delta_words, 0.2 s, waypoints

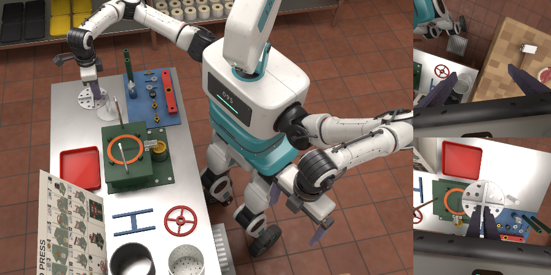R -373 1116 966, 0 100 1, -22 -1 98, 7. L 232 971 427, 0 100 0, 64 0 -77, 128. Base. Camera 1409, 1 82 57, 100 -1 0

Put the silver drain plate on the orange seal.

R right 38 up 14 near 36 cw 1 close 7 L right 0 B500500500
